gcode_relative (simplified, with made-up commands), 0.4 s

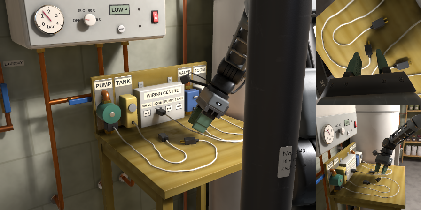R 484 54 59, 6 54 -84, 99 -11 0, 39. Camera -315 355 383, 93 -21 -30, -23 -97 -3

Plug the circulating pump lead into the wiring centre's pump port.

G91 G1 X1.1 Y9.6 Z-24.6 A0.0 B0.0 C0.2 S39.5
